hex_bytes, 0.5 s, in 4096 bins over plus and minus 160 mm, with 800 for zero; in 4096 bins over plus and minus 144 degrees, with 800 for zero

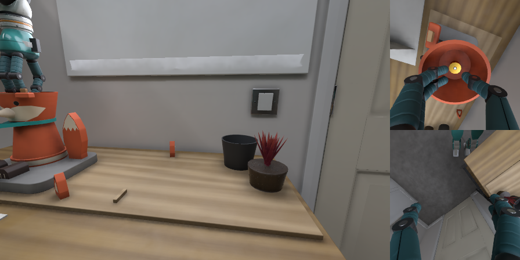R 316 -180 26, 0 100 0, -69 0 72, 126, tips 0 -75 146, 12 74 147, -12 74 147. L -432 14 484, -1 100 -1, -12 1 99, 25, tips 0 21 145, 12 -20 146, -12 -21 146. Base. Head 46 13. Camera 227, 0 22 97, 100 0 0

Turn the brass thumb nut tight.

8008008008008008000008008008008008008008008008008027FA8D17FE8007FFCCC800800800800800800800800800800800800800800
